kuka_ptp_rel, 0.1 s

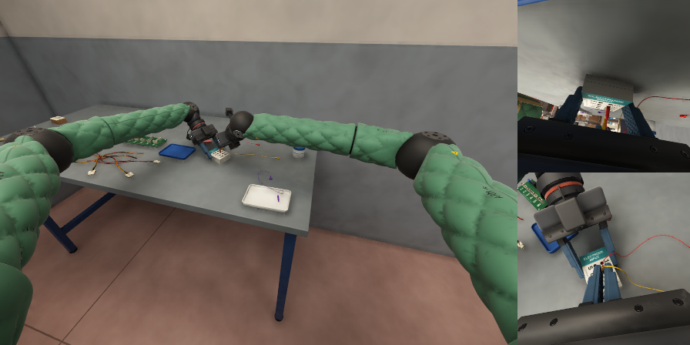R joints 88 12 -90 88 -121 48 39, 885 267 69, 50 55 -67, 73 -68 0, 4. L joints 88 43 -95 66 135 -91 -101, 896 304 22, -37 -60 -71, 85 -53 1, 60. Torso joints 540. Camera 151 16 475, 80 11 -58, 13 -99 0

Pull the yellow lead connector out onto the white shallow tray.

R: PTP_REL {A1 0.29, A2 0.22, A3 -0.09, A4 0.55, A5 0.41, A6 0.85, A7 0.24}
R: GRIP(0.0)
L: GRIP(50.1)
